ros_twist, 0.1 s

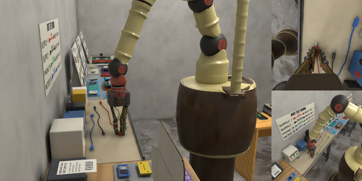R 483 244 19, 0 0 -100, 96 30 0, 12. Base. Camera 401 1433 538, 1 -96 -27, -100 -1 -1

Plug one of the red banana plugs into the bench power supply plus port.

twist: {linear: {x: 0.000, y: 0.000, z: 0.000}, angular: {x: 0.00, y: 0.00, z: 0.00}}
gripper: {position: 0.000}
cmd_vel: {linear: {x: 0.000, y: 0.000}, angular: {z: 0.00}}
